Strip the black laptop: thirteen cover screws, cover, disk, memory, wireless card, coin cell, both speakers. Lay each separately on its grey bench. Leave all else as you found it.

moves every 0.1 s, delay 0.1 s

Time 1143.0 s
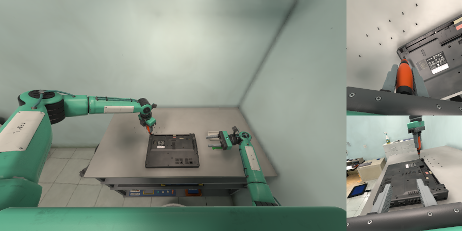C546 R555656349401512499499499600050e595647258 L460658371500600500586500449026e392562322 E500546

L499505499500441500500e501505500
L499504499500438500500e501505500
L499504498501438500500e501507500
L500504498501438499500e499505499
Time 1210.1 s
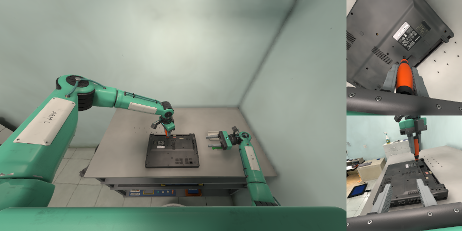C546 R555657349401512499499499600050e594647258 L491658363500600499428500570026e418554332 E500546

L499504500501438500500e503501501
L499504500500439500500e502502501
L498504500501439500500e502500500
L498504499501438500500e504500501
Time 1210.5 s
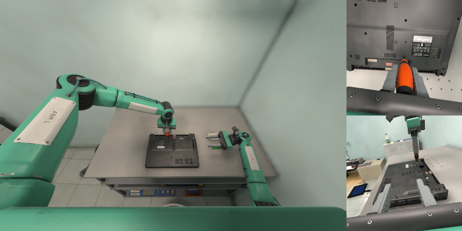C546 R555657349401512499499499600050e594647258 L491658363500600499401500488026e419553332 E500546

L498504499501438500500e505498501
L498504500501438500500e505498501
L498504499500438500500e505499501
L498504499500438500500e505499501
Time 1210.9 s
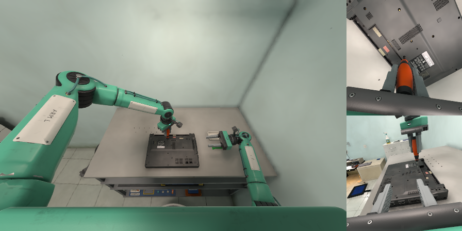C546 R555657349401512499499499600050e594647258 L491658363500600499448500415026e420551332 E500546

L499504499500439500500e505500501
L498504499500443501500e508495501
L498501499501463501500e508494501
L498498499
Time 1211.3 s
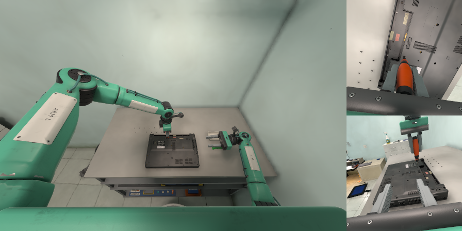C546 R555657349401512499499499600050e594647258 L491658363500600500519500402026e422548332 E500546

L498497499500496500500
hold
L499499498500500500500
hold
